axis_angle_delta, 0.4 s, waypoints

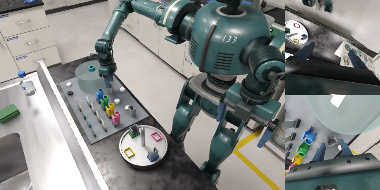R 306 -427 81, 0 1 -100, -80 -60 0, 47. L 334 249 325, 0 0 -100, 0 100 0, 110. Base. Camera 771 355 797, -49 -55 -67, -73 68 -3

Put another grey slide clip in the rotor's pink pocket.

right position: 0.1 0.2 -2.3; rotation: -0.11 0.05 0.99 5.8
base: 0.0 0.0 0.0
